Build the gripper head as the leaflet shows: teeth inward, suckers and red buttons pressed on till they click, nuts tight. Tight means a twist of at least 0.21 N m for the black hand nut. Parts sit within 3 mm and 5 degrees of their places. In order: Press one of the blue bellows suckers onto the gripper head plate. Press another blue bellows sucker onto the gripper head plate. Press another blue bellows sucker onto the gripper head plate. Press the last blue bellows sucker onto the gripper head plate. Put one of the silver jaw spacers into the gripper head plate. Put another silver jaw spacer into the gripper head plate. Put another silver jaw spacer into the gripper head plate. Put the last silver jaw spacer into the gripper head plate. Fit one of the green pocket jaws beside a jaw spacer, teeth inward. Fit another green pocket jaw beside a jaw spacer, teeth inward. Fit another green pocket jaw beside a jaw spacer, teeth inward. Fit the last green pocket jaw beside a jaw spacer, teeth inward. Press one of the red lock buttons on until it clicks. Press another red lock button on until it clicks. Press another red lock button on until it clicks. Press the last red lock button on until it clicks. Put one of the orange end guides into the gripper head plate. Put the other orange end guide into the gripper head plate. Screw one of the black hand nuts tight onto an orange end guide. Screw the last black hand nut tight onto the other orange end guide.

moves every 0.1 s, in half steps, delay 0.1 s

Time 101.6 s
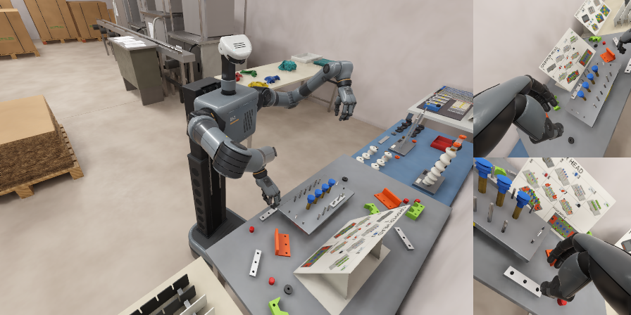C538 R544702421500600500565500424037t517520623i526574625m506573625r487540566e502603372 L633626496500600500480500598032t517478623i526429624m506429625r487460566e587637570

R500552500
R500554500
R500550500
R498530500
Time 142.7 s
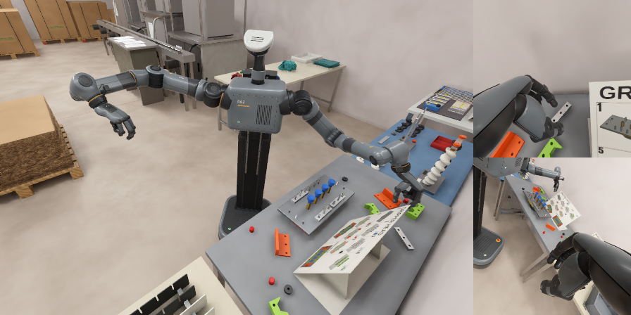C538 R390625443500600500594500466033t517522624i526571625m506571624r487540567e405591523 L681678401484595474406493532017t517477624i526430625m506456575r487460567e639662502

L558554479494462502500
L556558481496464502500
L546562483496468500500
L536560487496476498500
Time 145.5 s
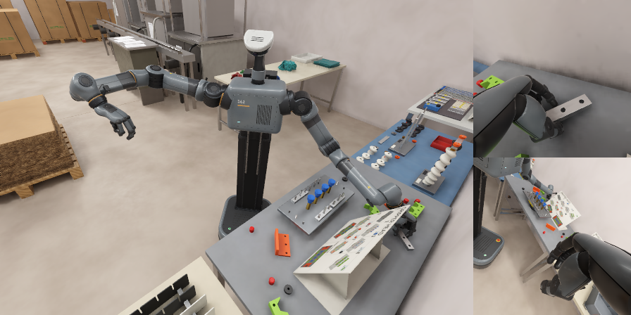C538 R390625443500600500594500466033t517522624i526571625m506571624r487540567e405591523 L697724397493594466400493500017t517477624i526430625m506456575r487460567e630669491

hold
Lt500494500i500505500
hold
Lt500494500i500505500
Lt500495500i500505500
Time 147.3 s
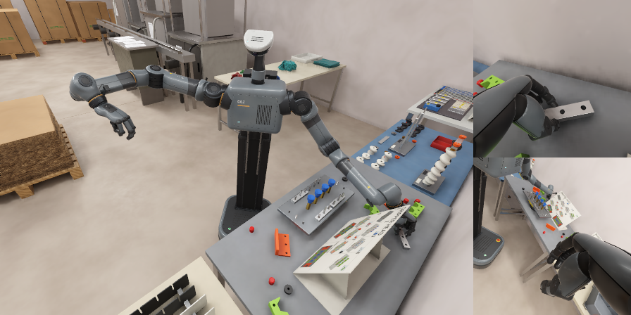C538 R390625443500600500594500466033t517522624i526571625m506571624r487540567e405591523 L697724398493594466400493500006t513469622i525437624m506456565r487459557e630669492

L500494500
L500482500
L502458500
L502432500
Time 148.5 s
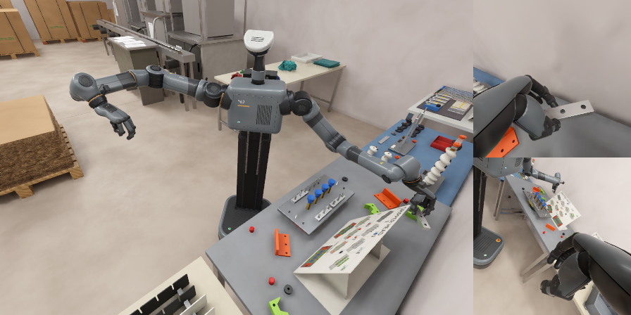C538 R390625443500600500594500466033t517522624i526571625m506571624r487540567e405591523 L698679397493594466400493500007t515469623i525436624m506455564r487458557e638661492

L500428500
L500466500
hold
L500500500
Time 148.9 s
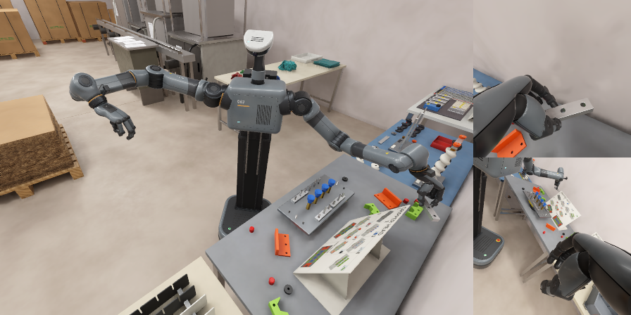C538 R390625443500600500594500466033t517522624i526571625m506571624r487540567e405591523 L698672397493594466400493500007t517469623i525436624m506455563r486457557e640659490

hold
B500500503
B500500512
B500500525
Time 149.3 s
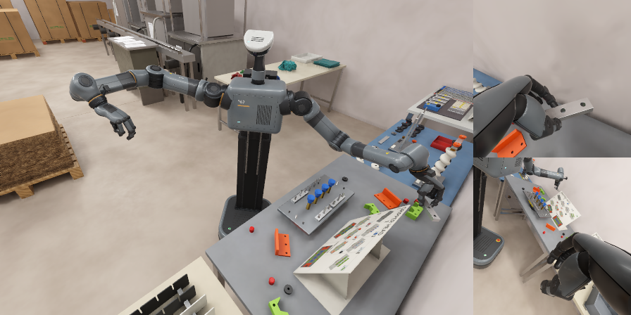C538 R391625442500600500594500467033t517522624i526571625m506571624r487540567e405591521 L699672399494594466400493499007t517469623i525436624m506455563r486457557e640659491

R502500498 L504500502 B500500540
B500500552
R506498498 L504502502 B500500561
R504498498 L502500502 B500500568
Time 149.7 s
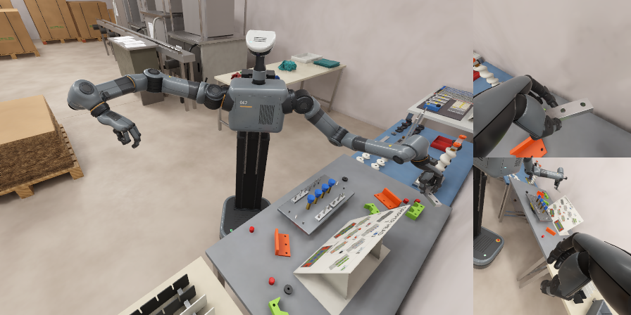C538 R409625419500600500599500483033t517522624i526571625m506571624r487540567e408591503 L719672429499594466402493482007t517469623i525436624m506455563r486457557e645659507

B500500573
L500498504 B500500577
L500498502500498500500 B500500577
L500500502 B500500576
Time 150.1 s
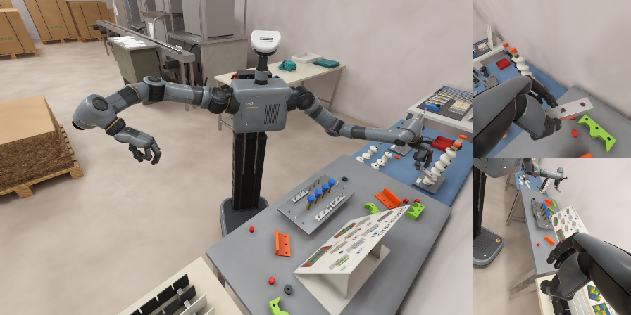C538 R437625394500600500600500506033t517522624i526571625m506571624r487540567e417592476 L738672474507594466409493460007t517469623i525436624m506455563r486457557e648659532

B500500572
B500500565
B500500556
L498498498 B500500545
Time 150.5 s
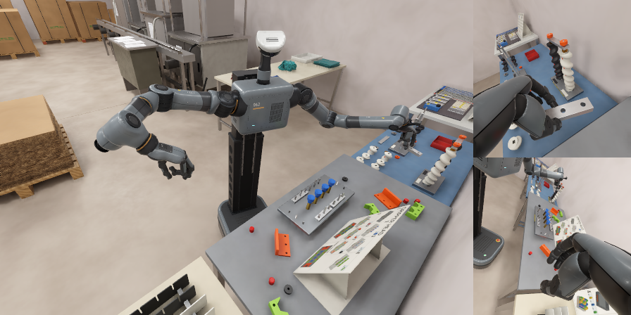C538 R465625379500600500597500524033t517522624i526571625m506571624r487540567e430592455 L745672513513594468418492443007t517469623i525436624m506455563r486457557e645659555

R496500502 B500500533
L498498496 B500500520
R496500500
R494502500 L498498496500502500500
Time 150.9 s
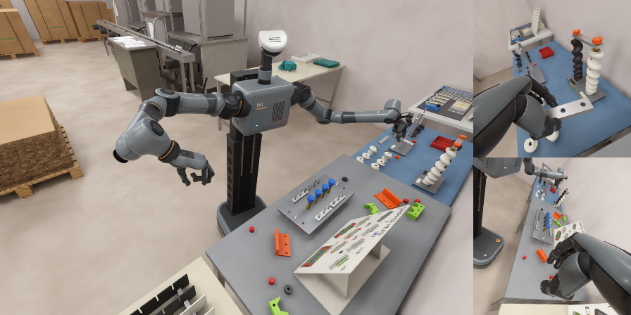C538 R473625375500600500596500529033t517522624i526571625m506571624r487540567e436591448 L746673524515594469421492439007t517469623i525436624m506455563r486457557e643659563

hold
L500498498500500500500
L500498500
hold
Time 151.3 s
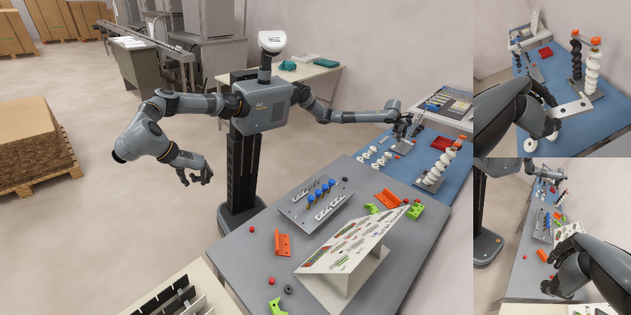C538 R471625376500600500596500529033t517522624i526571625m506571624r487540567e436591448 L746672522514594469420492440007t517469623i525436624m506455563r486457557e644659562

hold
hold
L480512488500510500500
L463528471500520500500
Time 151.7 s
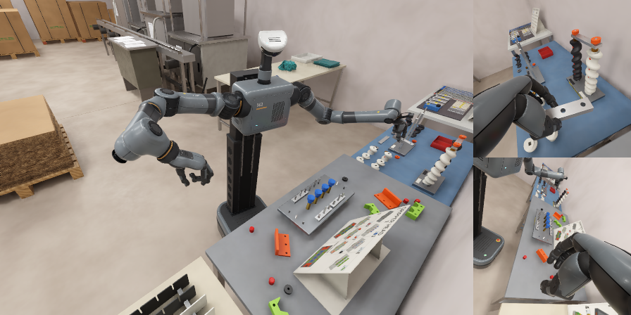C538 R471625376500600500596500529033t517522624i526571625m506571624r487540567e436591448 L743674521513594468418492444007t517469623i525436624m506455563r486457557e643660563

L447542461500528500500
L437550453500534500500
L433560448500538500500
L431566448498538500500e455526525
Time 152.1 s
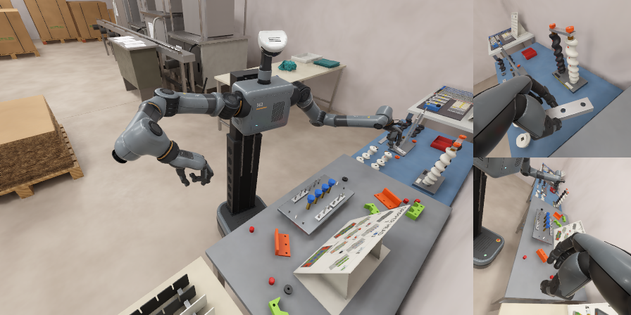C538 R471625376500600500596500529033t517522624i526571625m506571624r487540567e436591448 L731684512506594467407493463007t517469623i525436624m506455563r486457557e634666567

L433572448498536500500e457522525
L435574453500534500500
L441580455500532500500
L449584461498528502500
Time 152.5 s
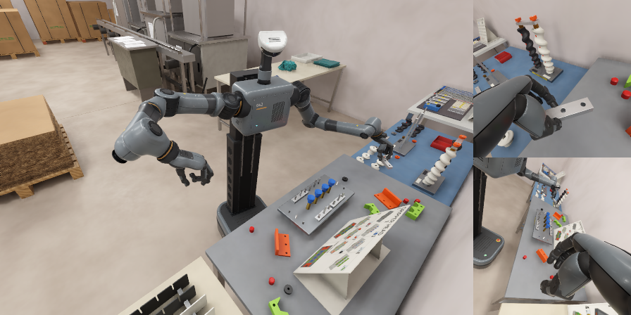C538 R471625376500600500596500529033t517522624i526571625m506571624r487540567e436592448 L717700501497594466401492488007t517469623i525436624m506455563r486457557e625671571

L463580471498522502500
L476570483500514500500
L488558492
L496546498498502500500
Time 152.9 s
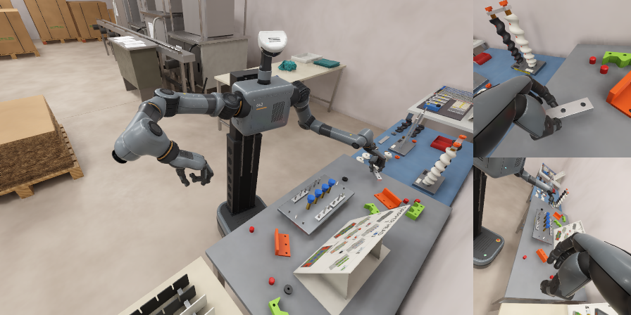C538 R472625376500600500596500529033t517522624i526571625m506571624r487540567e436592448 L711717496493594466400492499007t517469623i525436624m506455563r486457557e620674570

L500530500
L500518500
L498512500
L498512500
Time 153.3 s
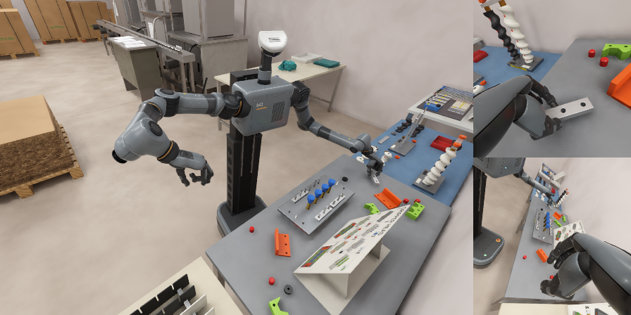C538 R471625376500600500596500529033t517522624i526571625m506571624r487540567e436592448 L711721496492594466400492500007t517469623i525436624m506455563r486457557e619675569

L500512500
L500510500
L500506502
L500506502
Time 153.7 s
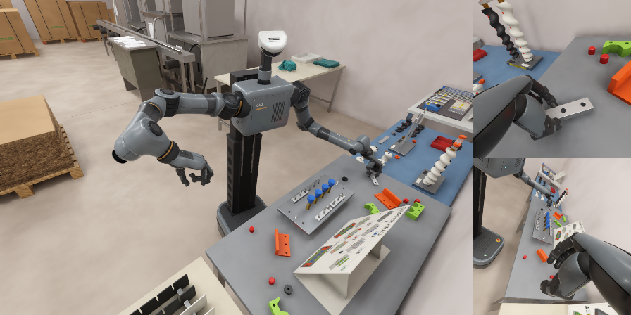C538 R471625376500600500596500529033t517522624i526571625m506571624r487540567e436592448 L711724497492594466400492500007t517469623i525436624m506455563r486457557e619675569

hold
hold
hold
L500502500
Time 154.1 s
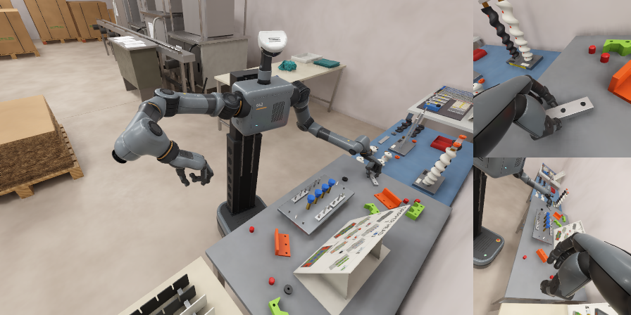C538 R471625376500600500596500529033t517522624i526571625m506571624r487540567e436592448 L711724497492594466400492499007t517469623i525436624m506455563r486457557e619675569

L500504500
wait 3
Lt504485496i499515495
Lt500499500i500500501
Lt500501500i500499500
Lt500501500i500499500
Lt500502499i500498499
Lt500502500i500498500
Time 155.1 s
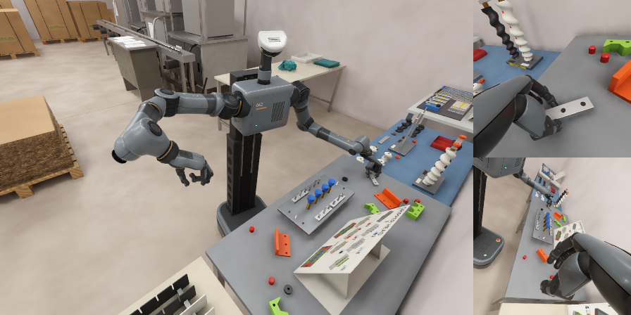C538 R471625376500600500596500529033t517522624i526571625m506571624r487540567e436592448 L711724497493594466400492499011t517473623i525434624m506455563r486457557e619675569

Lt501510500i501490500m500501504r500501504
Lt500509500i501488500m500502507r500501505
Lt500507500i501487500m500501509r500501505
Li501490500r500501505
L502492500i501493501m500499505r500501504
